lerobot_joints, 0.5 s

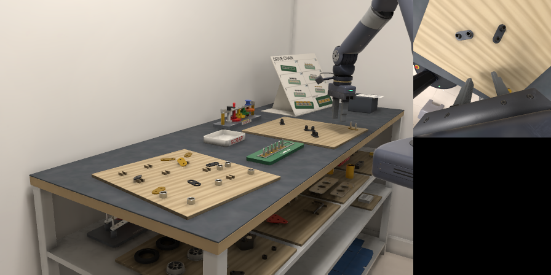R joints 18 44 87 0 49 -88, 505 -140 73, 1 0 -100, 94 -34 1, 44. Torso joints 501. Base. Camera -447 1120 381, 79 -55 -25, -57 -82 1
{"j1.pos": 17.7, "j2.pos": 43.9, "j3.pos": 87.2, "j4.pos": 0.4, "j5.pos": 48.5, "j6.pos": -87.7, "grip.pos": 40, "t1.pos": 501.4, "forward.pos": 0.0, "left.pos": 0.0, "turn_left.pos": 0.0}

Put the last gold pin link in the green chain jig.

{"j1.pos": 28.2, "j2.pos": 50.5, "j3.pos": 75.8, "j4.pos": 0.1, "j5.pos": 53.2, "j6.pos": -111.6, "grip.pos": 40, "t1.pos": 501.4, "forward.pos": 0.1, "left.pos": 0.0, "turn_left.pos": 0.0}
